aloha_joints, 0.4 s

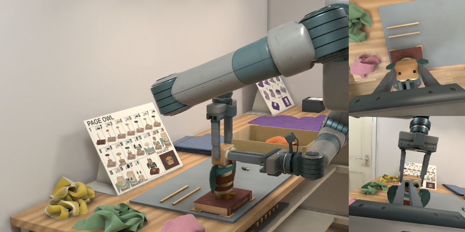R joints 25 25 -98 117 -69 -96 -88, 462 -50 192, 100 3 0, 3 -100 -1, 14. L joints 68 8 -85 99 68 -94 91, 511 -67 195, 0 0 -100, 3 -100 0, 72. Torso joints 884. Base. Camera -331 1461 680, 55 -81 -20, -83 -55 -3
[1.189, 0.148, -1.491, 1.727, 1.193, -1.646, 1.582, 0.56, 0.431, 0.438, -1.715, 2.041, -1.202, -1.672, -1.542, 0.11, 0.884, 0.000, 0.000, 0.000]

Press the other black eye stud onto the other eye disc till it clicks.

[1.187, 0.146, -1.488, 1.720, 1.203, -1.648, 1.582, 0.48, 0.436, 0.439, -1.726, 2.046, -1.202, -1.685, -1.543, 0.00, 0.884, 0.000, 0.000, 0.000]
